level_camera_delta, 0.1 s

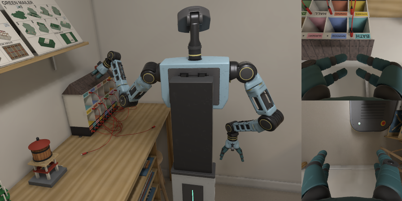R 445 952 1322, 0 100 0, -96 0 27, 112, tips 19 -66 131, 19 66 131, -19 66 131, -19 -66 131. L -423 425 1596, -74 64 20, -27 0 -96, 17, tips 19 17 109, 19 -17 109, -19 -17 109, -19 17 110. Base. Camera 1681, -3 36 93, 100 8 0

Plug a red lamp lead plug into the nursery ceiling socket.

R500500500r500500500 L495515482501492499499t500500499i500500499m500500500r500500500 B500500500
